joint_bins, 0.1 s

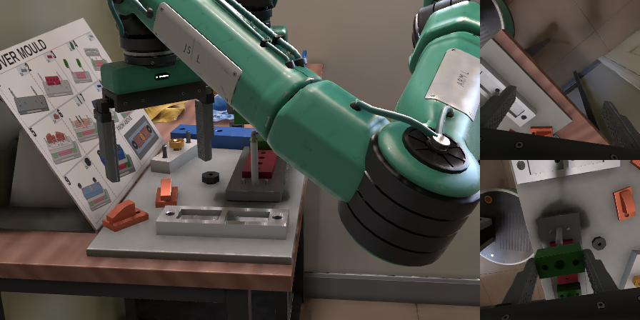R joints 110 -17 -94 84 -70 84 -8, 386 251 1015, 0 -2 -100, 95 31 -1, 58. L joints -22 78 46 118 91 -116 -12, 377 543 1025, 0 0 -100, 56 83 0, 110. Torso joints 579. Base. Camera -40 1187 1298, 41 -85 -34, -91 -42 -3

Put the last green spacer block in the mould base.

130 127 125 128 130 125 127 110 128 128 128 128 128 128 128 255 128 128 128 128
